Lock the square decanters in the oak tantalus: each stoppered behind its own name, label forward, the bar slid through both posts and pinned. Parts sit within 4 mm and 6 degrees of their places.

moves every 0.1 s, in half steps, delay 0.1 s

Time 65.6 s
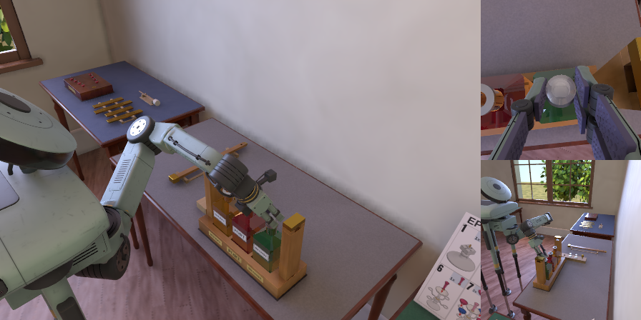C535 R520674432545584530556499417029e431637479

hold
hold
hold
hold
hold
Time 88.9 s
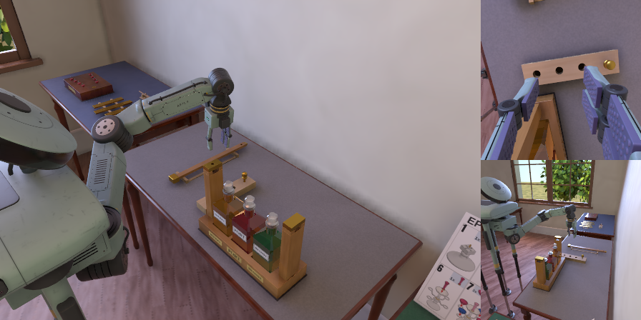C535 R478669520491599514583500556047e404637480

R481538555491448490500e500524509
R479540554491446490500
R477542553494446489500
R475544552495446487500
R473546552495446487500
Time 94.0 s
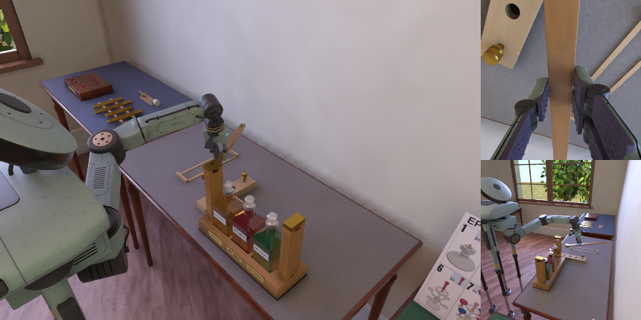C535 R481695540508597525405500531023e397650484

R554458451500472500500
R546464459500476500500e544470493
R536470468501484498500e535472494
R525480478501492498500
R514490489
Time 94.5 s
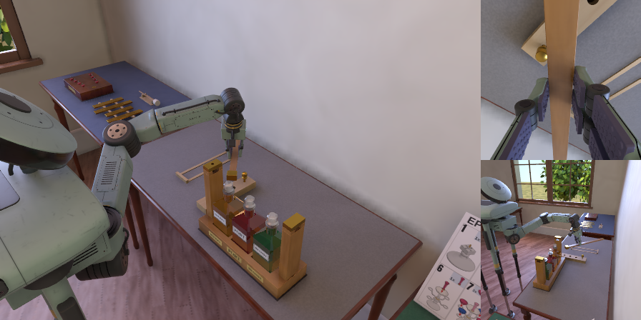C535 R495684528502597526400500507023e410642483

R503496497500500500500
hold
R500500500
hold
B500496500
B499490500
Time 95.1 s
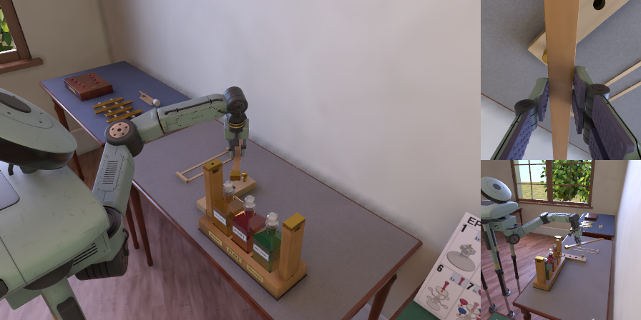C535 R496683527502597526400500506023e411642483

B499483500
B499476500
B498471500
B498467500
B498464500
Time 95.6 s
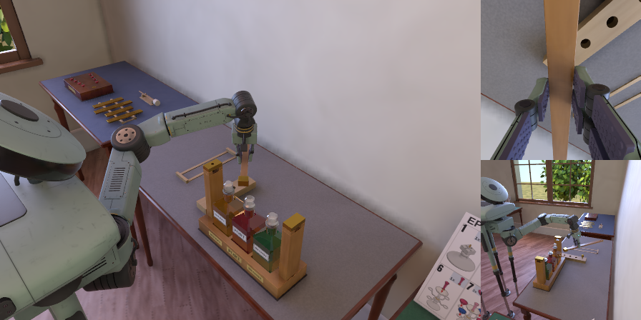C535 R504683517502597526400500506023e418642475

B498461500
B497461500
B497461500
B498463500
B498465500
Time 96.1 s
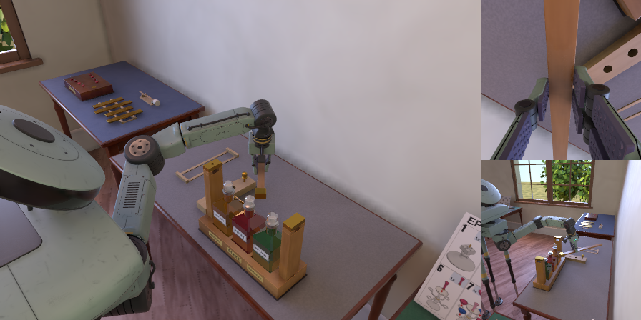C535 R518683501502597526400500506023e431642459

B498470500
B498474500
B499479500
B499486500
B500493500
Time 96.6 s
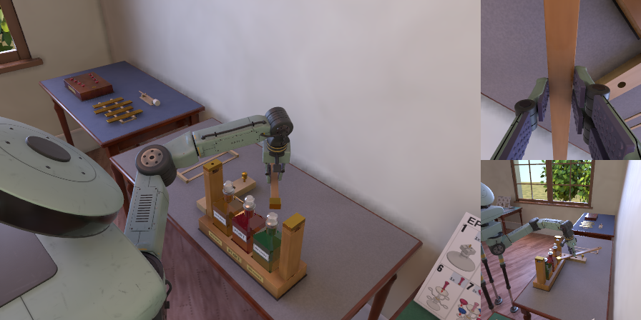C535 R528683490502597526400500506023e442642446

hold
hold
hold
hold
hold
R509496484500498500500
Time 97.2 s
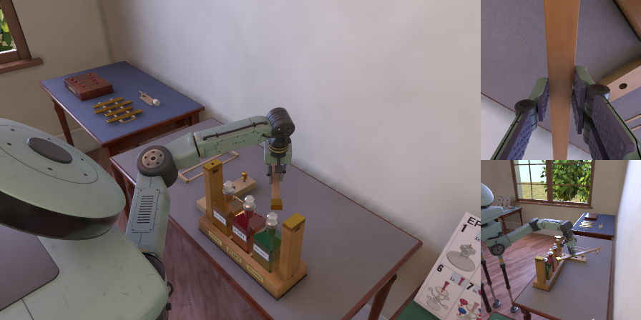C535 R528683489502597526400500506023e443642445

R517494466500496500500
R527490448502494501500
R536488437500490500500e527482492
R544488423500486500500e537480490
R552490411500486500500e544480489
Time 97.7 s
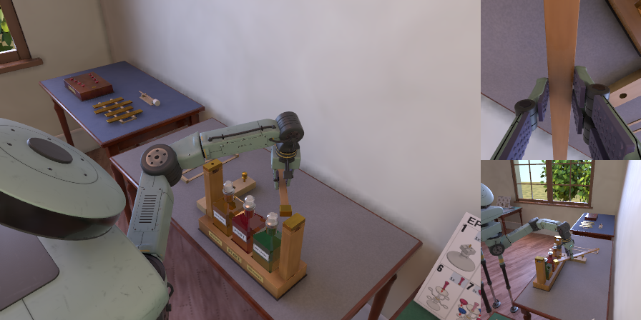C535 R534682479500597526400500501023e447639444

R553490408500486500500e549482487
R551488409500486500500e552484486
R549490408500486500500e553486484
R550488406500488500500e554484480
R545490406500488500500e556484476
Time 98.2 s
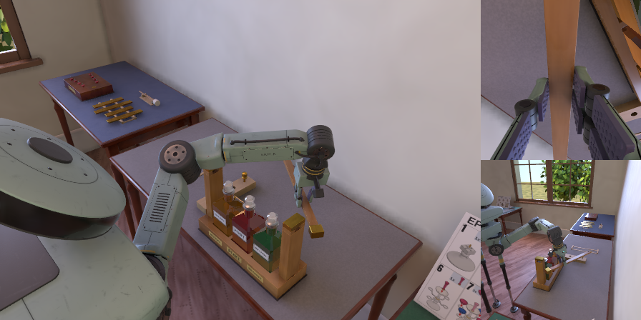C535 R548679454497596526401500486023e461634440

R545490406500488500500e558484473
R545488406500488500500e561486470
R545488406500488500500e562488468
R545488406498488499500e562490464
R545488406501488498500e563490460
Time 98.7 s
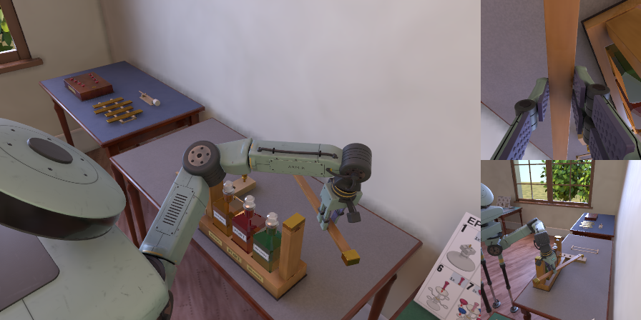C535 R561676428493596525403500474023e478630433

R545490406501488498500e565492456
R545490406500488500500e565494450
R545490406500490500500e565498445
R548490405500490500500e566500439
R547490407500490500500e563502436
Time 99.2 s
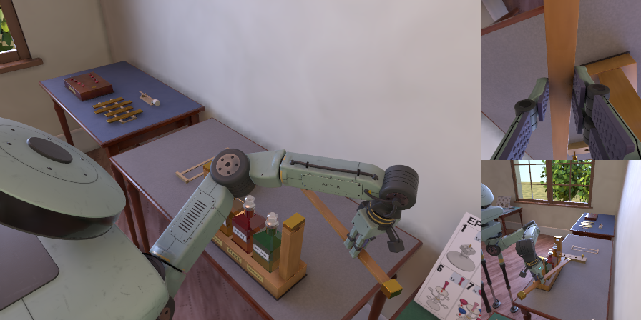C535 R574674401490597524407500463023e497629419

R548488403501490498500e562504429
R544488404501488498500e559506425
R539488406501486498500e553506423
R528488410500480500500e544506423
R517490416500478500500e534504432
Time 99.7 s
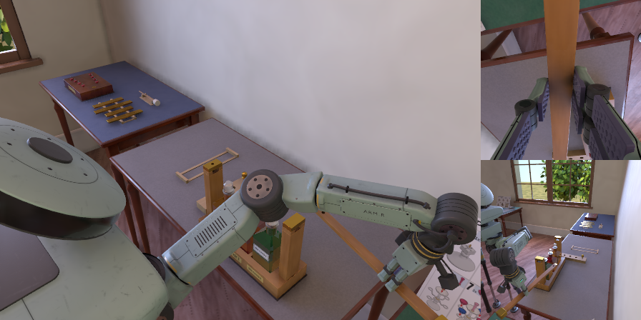C535 R586671375487597523412500452023e514630399

R504490436501478498500
R493490456501480498500
R485492478500486500500
R483496493500492500500
R488498502500496500500
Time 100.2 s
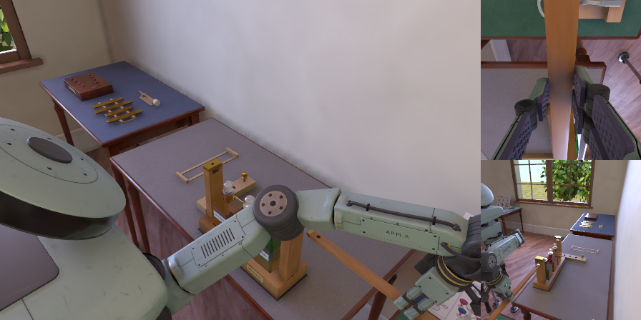C535 R587668360484597521424501436023e519630388

hold
hold
hold
R496498505499498502500
R491496511
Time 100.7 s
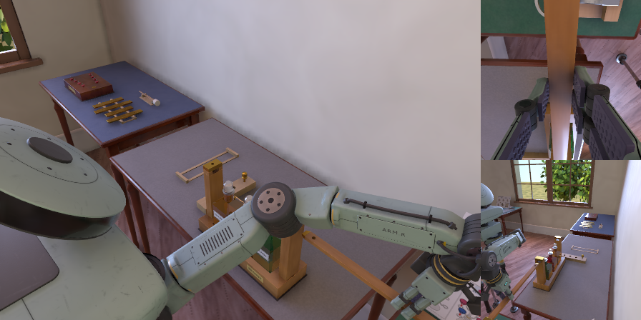C535 R585668360483597520425501434023e518630390

R488496512
R488496512499500502500
R488498512
R487500514
R487500516
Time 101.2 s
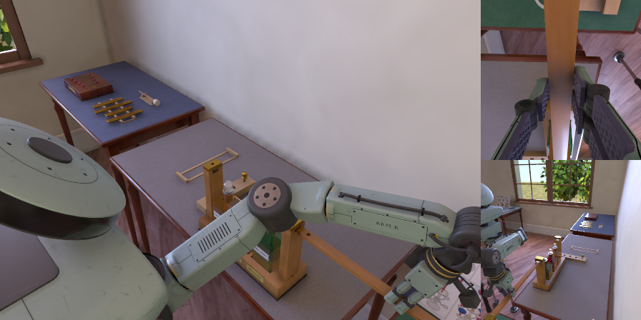C535 R582668363482597519425499434023e516629394

R487498516
R480498522e479490524
R471498531e470486535
R460498548e456486551
R450498559e446486559
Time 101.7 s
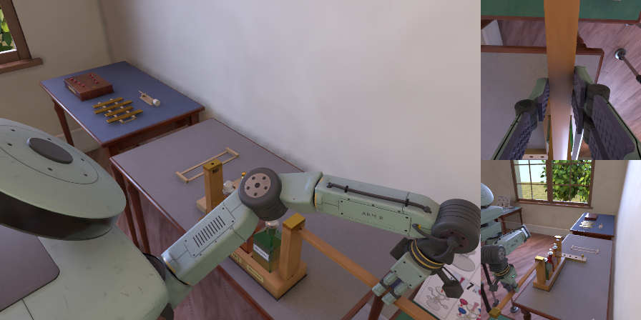C535 R577668369482597519425500434023e511627401

R444498565e441488561
R444498563e440490557
R444500563e440492553
R444500563e437494549
R446498564e437496545
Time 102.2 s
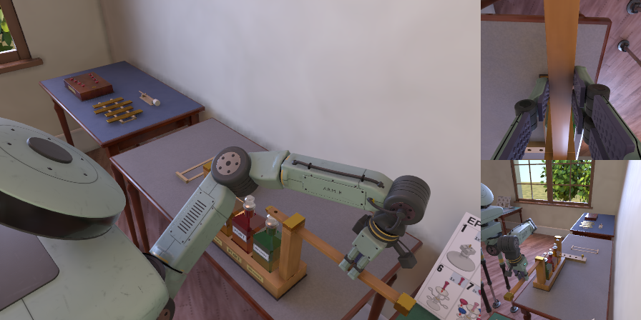C535 R562668386483597519425500434023e494624417

R445498566e433498543
R444498563e433500539
R444498563e435500535
R449498558e439502530
R459500550e448504523
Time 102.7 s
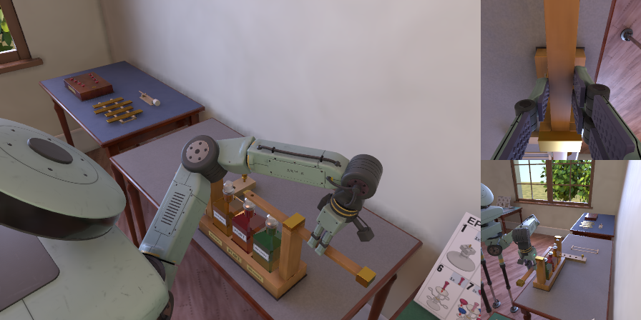C535 R547668404483597519425500434023e476623429

R476500529
hold
R500498500
hold
hold
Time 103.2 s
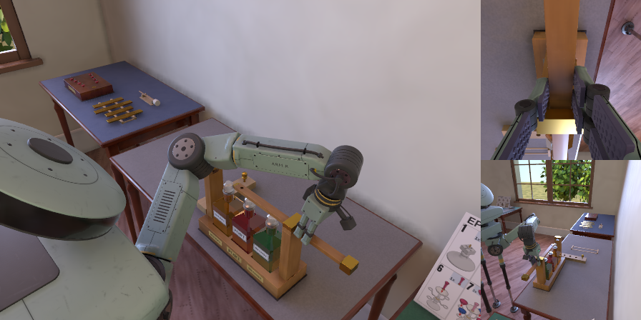C535 R541668410482597519425499434023e469624432

hold
R500500500500500500528
hold
hold
hold
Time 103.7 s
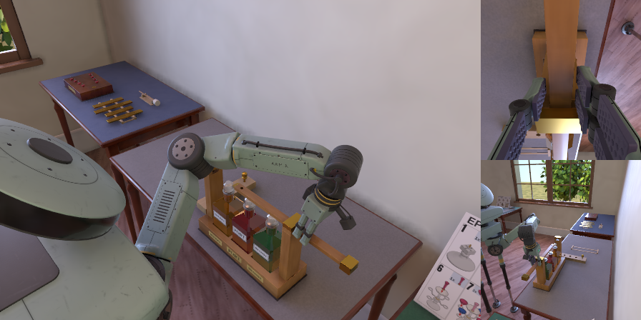C535 R541668410482597519425499434035e469624432

hold
hold
R509502489
R527502468
R545504447
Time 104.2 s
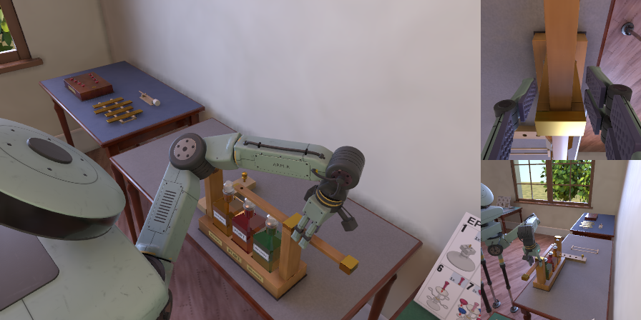C535 R542668409482597519425499433052e470624432

R557504433501500498500
R563504429e573496458
R563504429e573498453
R555504434e562502457
R545504446
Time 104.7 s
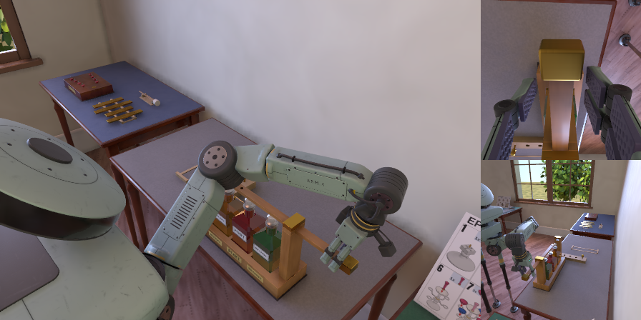C535 R558669391482597519425499433052e488623422

R530504465
R513502486
R503500499
R500500500501500498471
hold
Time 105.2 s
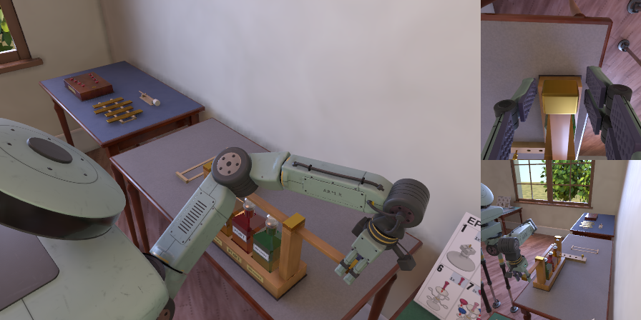C535 R564669384483597519425500433052e496624416

hold
hold
hold
hold
hold
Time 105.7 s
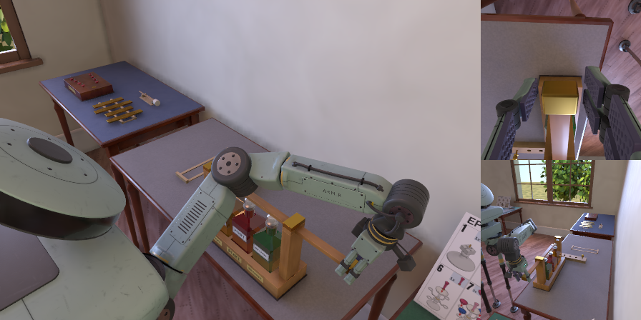C535 R564669384483597520425500433046e496624416

hold
hold
hold
R498500504
R490500513
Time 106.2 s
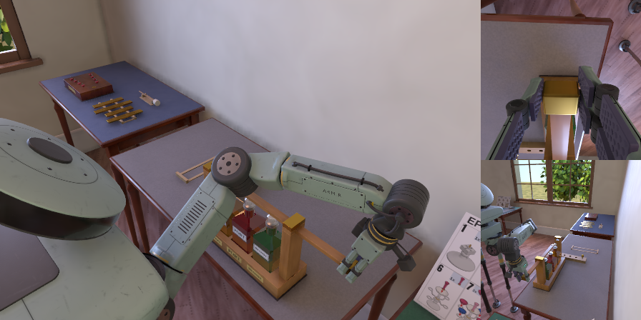C535 R563669384483597520425500433035e496624416

R479500524
R475500528
R474500530
R474500530
R474500530e468494519
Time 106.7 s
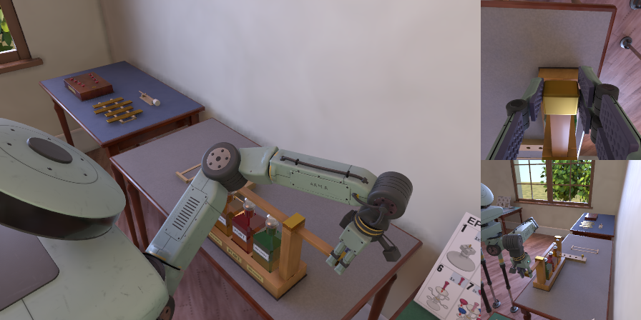C535 R558669391483597520425501434035e490624421

R474500530e467494516
R476500529e469496517
R476500529
R477500527
R484500517
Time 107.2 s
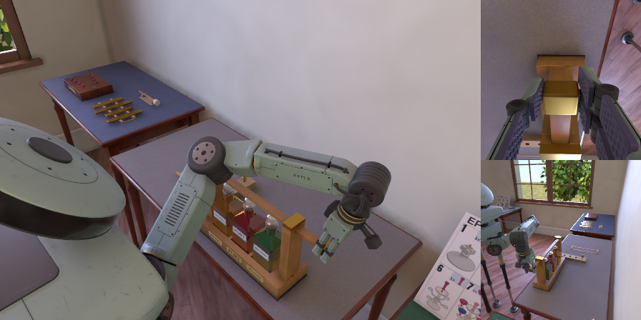C535 R551669399483597519425501434035e481623426

hold
hold
hold
R499500502
R498500504499500502500
R495502507
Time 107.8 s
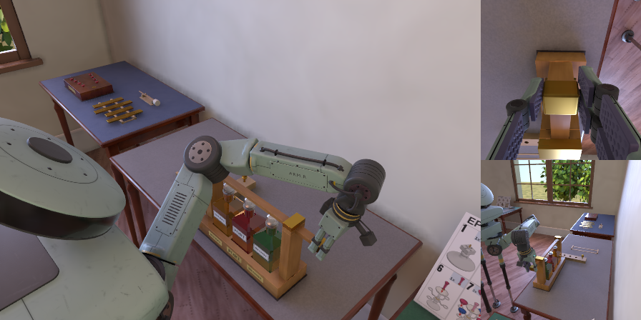C535 R549669400483597519425500433035e479623427

R492502508
R492502508
R494502508
R493502510
R492502509
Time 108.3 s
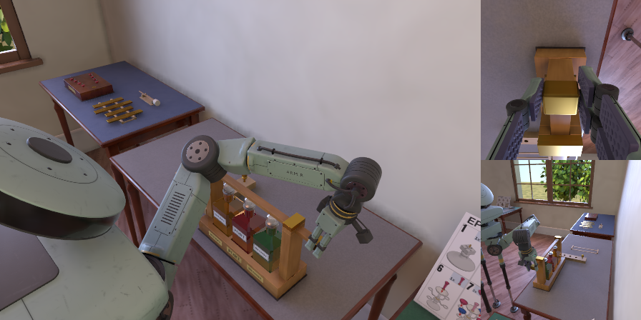C535 R548669402483597519425500434035e478623428

R492502508
R494502508
R494502508
R492502508
R492502508
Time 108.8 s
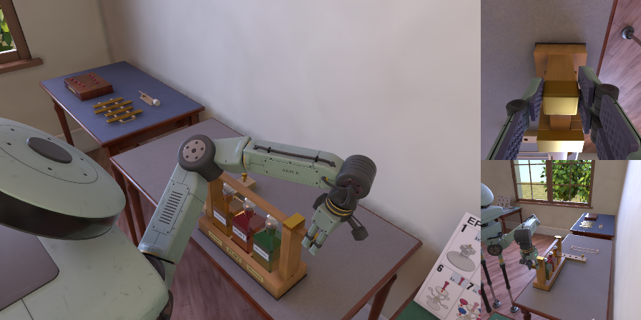C535 R546669405483597519425500434035e475624430

R492502508
R494502508
R494502508
R492502509
R492502509
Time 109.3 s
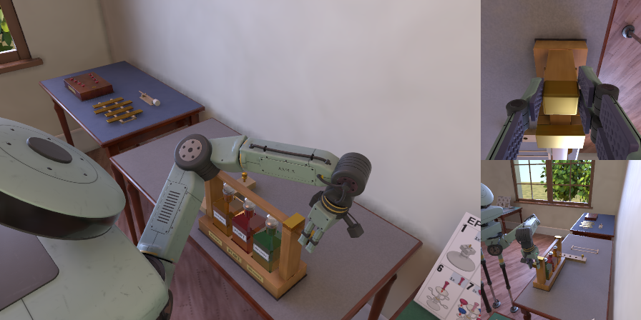C535 R544669407483597519425500434035e473624431

R492502508
R494502508
R494502508
R492502508
R492502508
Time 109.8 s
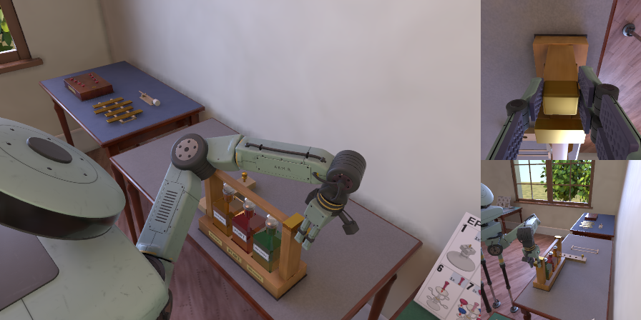C535 R542669409483597519425500434035e471624432

R492502508
R492502508
R492502508
R494502508e492496499
hold
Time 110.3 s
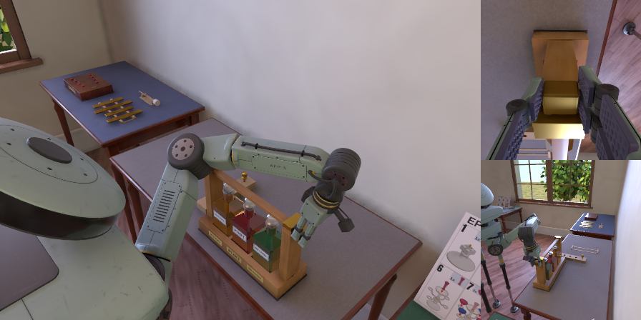C535 R540669411483597519425500434035e468625433

R500500500
hold
hold
hold
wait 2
R500502500500500500516
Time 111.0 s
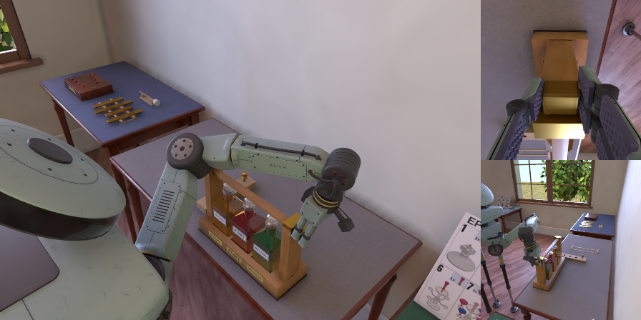C535 R540669411483597519425500433035e468624432

hold
hold
hold
hold
hold
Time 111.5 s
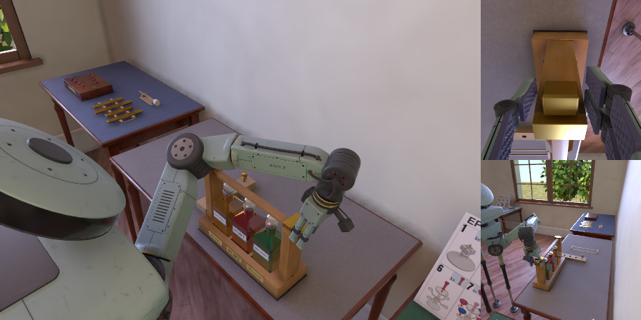C535 R540670411483597519425500433051e468624433

R502496501
R503474499
R504454495
R502452501497492497500
R497462512492484492500
R492472523490480489500
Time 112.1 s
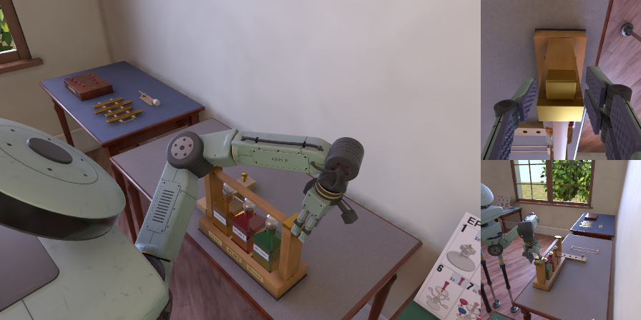C535 R541662410483597518427500432051e468622431

R491478531487476485497
R489484536486472483500
R485490544486470481500
R482494551488470482500
R478496560488472482500
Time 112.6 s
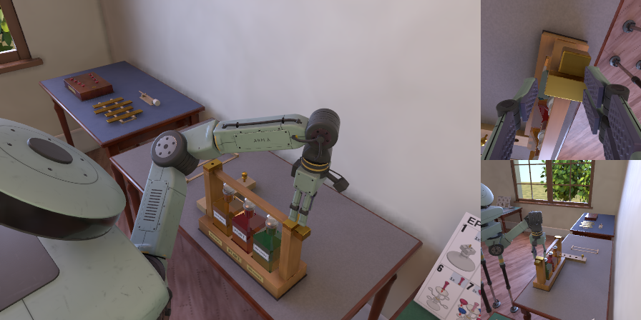C535 R538656419495600503445500416048e457624435

R473502578491474481500
R467510592493474482500e428530521
R464520598495480487500e432532516
R465524596496486489497e448534514
R463530600498486490500e451538513
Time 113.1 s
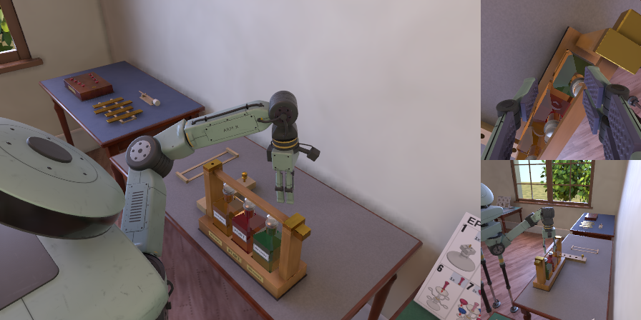C535 R530658441512599495467500406048e439631440

R464534598498486490500e456538511
R465538596498484488500e457540510
R467542592499484487500e457538508
R467544592499482487500
R467544592499480487500
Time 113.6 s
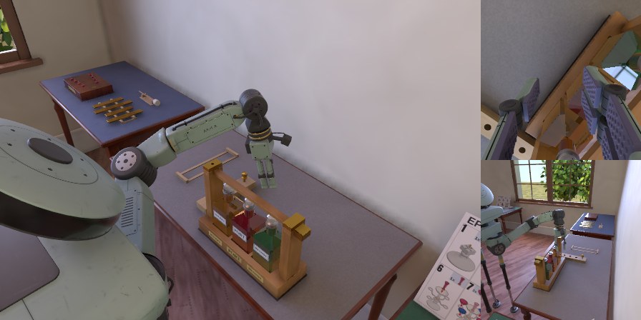C535 R520668468523597495480500402045e427642444

R467548592500480485500
R467548590500480485500
R467546590500482485500e475538502
R467546590501482487497
R465546591501482487500
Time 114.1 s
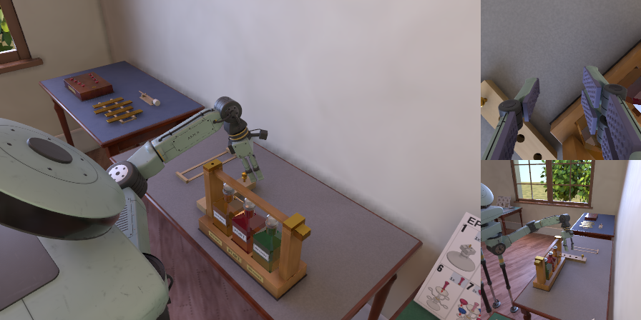C535 R511681493537593499498500400045e418655445

R467546592502482486500
R467544592504482486500e498534506
R468544593503482488500e507526505
R473548588503484488500e513530506
R477552584505484489500e517536507
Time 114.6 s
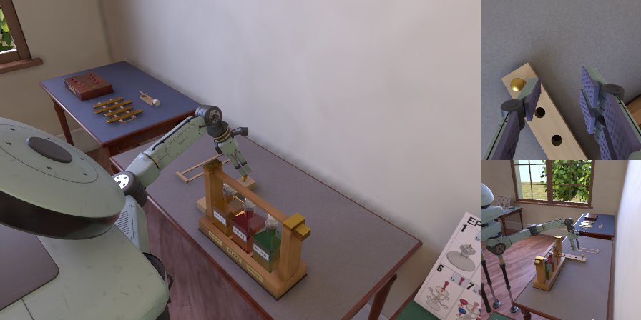C535 R501693519548588507515499401042e418665447

R489550561504488491500e515532506
R501544538502492494500e512522503
R504524517503496497500e502512501
R502508505e499504502
Re499502502
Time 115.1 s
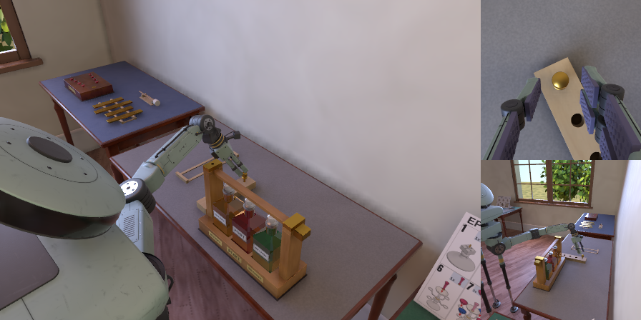C535 R498705533553584513524500403042e422672448

hold
hold
R506516501499500502497
R513530501
R517536501
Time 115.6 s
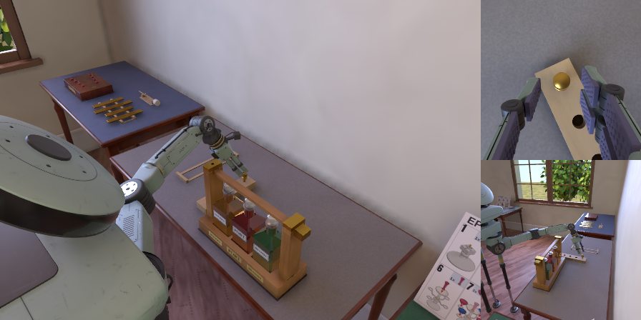C535 R498706533553584513524500403042e422672448

R514530502
R506516501
hold
R500500500500500500494
R500500500500500500470
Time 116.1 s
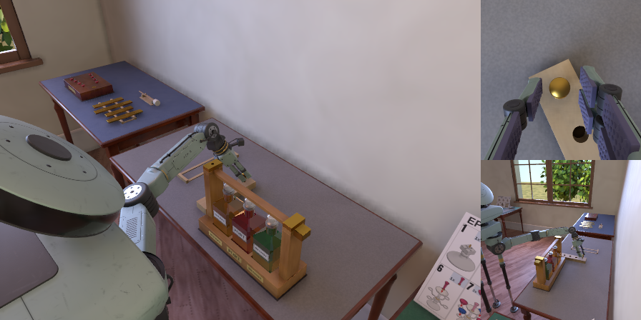C535 R501713534553584513524500403039e424676449

R500500500
hold
hold
hold
hold
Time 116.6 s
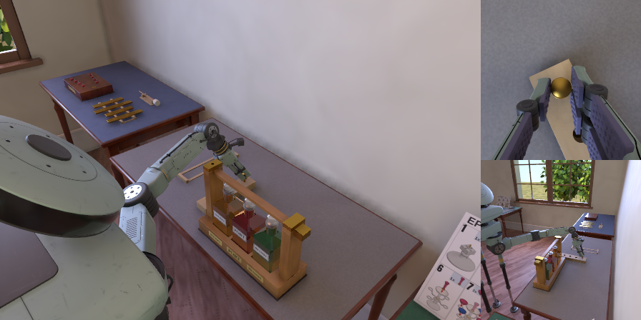C535 R501713534553584513524500403021e424676449

R500496500
R500480500
R500462500
R500454500
R497454497
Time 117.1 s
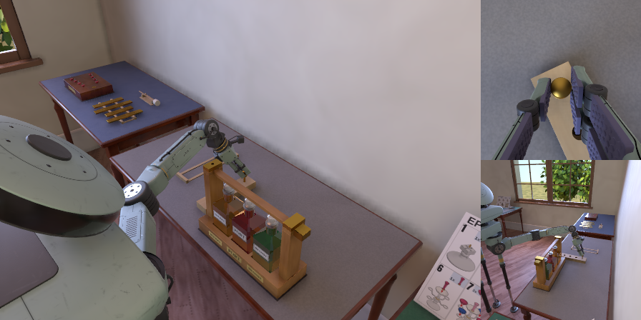C535 R501708534553584513524500403020e424674449

R492448488
R485436480
R477422468e466464488
R473414458e456458481
R469414452
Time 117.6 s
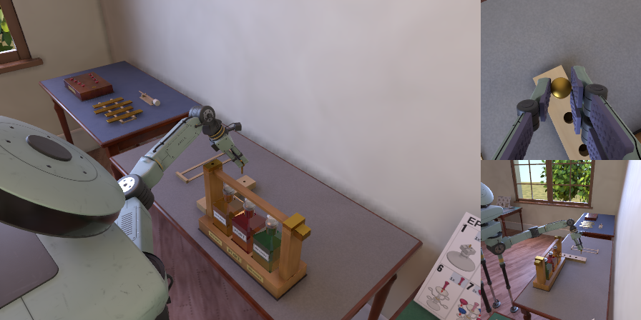C535 R498692529553584514524501403020e420666447

R469410452
R467416451
R468418447e464462478
R469420445e466460477
R468416443e469460476
